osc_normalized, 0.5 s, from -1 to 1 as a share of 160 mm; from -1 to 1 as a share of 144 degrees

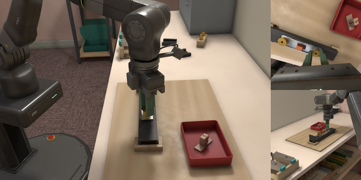R 686 -149 73, 0 0 -100, 72 -69 0, 24. Camera 889 -666 482, -35 77 -53, 92 38 -6

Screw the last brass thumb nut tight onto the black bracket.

[0.003, -0.004, -0.001, 0.000, 0.000, -0.417, 0.67]
